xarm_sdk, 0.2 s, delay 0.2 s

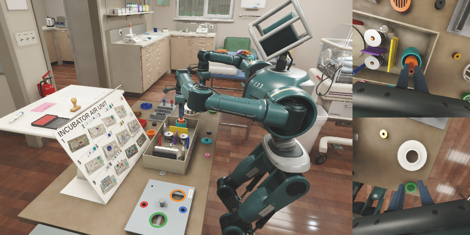R 331 -388 156, 0 1 -100, 34 -94 -1, 31. L 437 -110 113, 0 0 -100, -15 -99 0, 12. Base. Camera 377 952 630, 7 -89 -45, -100 -9 2
right.set_servo_cartesian([330.6, -387.7, 156.3, -179.6, 0.0, 20.1])
right.set_gripper_position(239)
left.set_servo_cartesian([436.5, -109.7, 113.0, 179.9, 0.1, -8.4])
left.set_gripper_position(96)
base.move(0.0, 0.0, 0.0)

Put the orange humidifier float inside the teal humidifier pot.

left.set_servo_cartesian([437.6, -109.2, 97.1, 179.9, 0.2, -8.4])
left.set_gripper_position(68)
base.move(-0.1, 0.0, 0.0)
